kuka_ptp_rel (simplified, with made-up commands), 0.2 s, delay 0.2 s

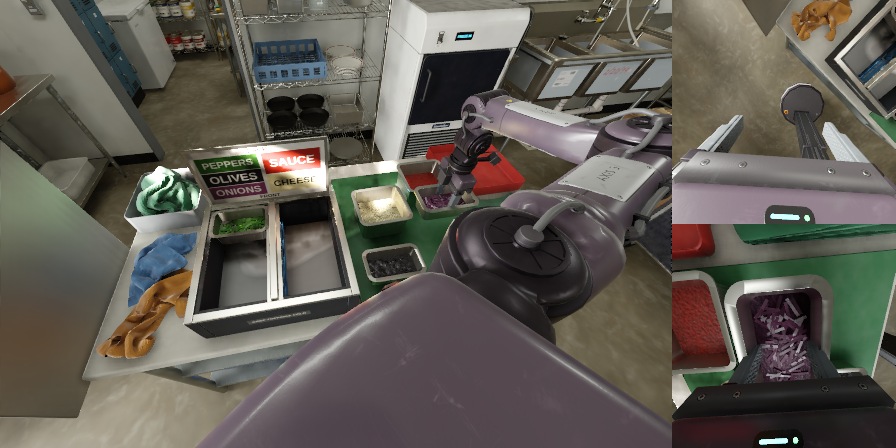R joints 87 107 -103 78 -75 3 7, 229 -681 170, 0 -1 -100, -81 59 0, 62. L joints 0 146 32 114 -81 62 137, 364 251 535, 0 0 -100, 0 -100 0, 110. Torso joints 927. Base. Head -47 52. Camera 104 -59 731, 42 -45 -79, -73 -68 0

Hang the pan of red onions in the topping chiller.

R: PTP_REL {A1 -9.15, A2 0.03, A3 7.87, A4 9.36, A5 1.63, A6 0.31, A7 9.76}
R: GRIP(75.8)
L: PTP_REL {A1 0.23, A2 0.21, A3 0.02, A4 -0.13, A5 -0.23, A6 0.30, A7 -0.25}
SET_torso({t1 -1.6})
